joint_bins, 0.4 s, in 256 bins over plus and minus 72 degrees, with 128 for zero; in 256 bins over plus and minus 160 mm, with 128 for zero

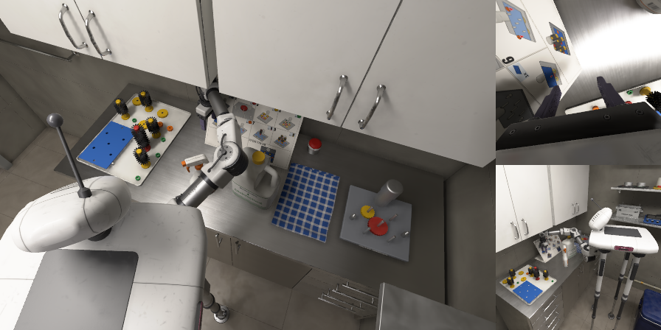R joints 54 113 -98 79 -62 87 141, 802 -128 161, -3 7 -100, -88 48 6, 68. Torso joints 681. Base. Camera -18 -295 1124, 53 -1 -85, 3 -100 3

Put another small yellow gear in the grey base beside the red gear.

128 128 128 128 128 128 128 158 128 149 189 130
